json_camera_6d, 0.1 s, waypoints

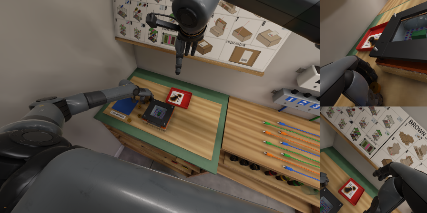R 77 -168 425, 0 56 83, 27 -80 54, 96, tips 17 -13 122, 29 106 123, 6 107 125, -18 107 121. L -94 -38 854, 1 57 82, -88 40 -27, 34, tips 16 -22 124, 26 -73 124, 6 -71 125, -13 -40 66. Base. Head 16 56. Camera 712, 0 -56 -83
{"right": {"position": [0.077, -0.168, 0.425], "rotation": [-0.961, -0.228, 0.154, 0.275, -0.797, 0.538], "gripper": 0.096, "thumb": [0.017, -0.013, 0.122], "index": [0.029, 0.106, 0.123], "middle": [0.006, 0.107, 0.125], "ring": [-0.018, 0.107, 0.121]}, "left": {"position": [-0.094, -0.038, 0.854], "rotation": [0.480, 0.721, -0.499, -0.877, 0.401, -0.265], "gripper": 0.034, "thumb": [0.016, -0.022, 0.124], "index": [0.026, -0.073, 0.124], "middle": [0.006, -0.071, 0.125], "ring": [-0.013, -0.040, 0.066]}, "base": [0.000, 0.000, 0.000], "head": [0.279, 0.977]}

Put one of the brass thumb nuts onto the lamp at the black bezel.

{"right": {"position": [0.077, -0.168, 0.425], "rotation": [-0.961, -0.228, 0.154, 0.275, -0.797, 0.538], "gripper": 0.096, "thumb": [0.017, -0.013, 0.122], "index": [0.029, 0.106, 0.124], "middle": [0.006, 0.107, 0.125], "ring": [-0.018, 0.107, 0.121]}, "left": {"position": [-0.094, -0.038, 0.854], "rotation": [0.481, 0.717, -0.505, -0.877, 0.399, -0.269], "gripper": 0.019, "thumb": [0.016, -0.029, 0.124], "index": [0.025, -0.063, 0.124], "middle": [0.006, -0.062, 0.125], "ring": [-0.013, -0.040, 0.066]}, "base": [0.000, 0.000, 0.001], "head": [0.292, 0.973]}
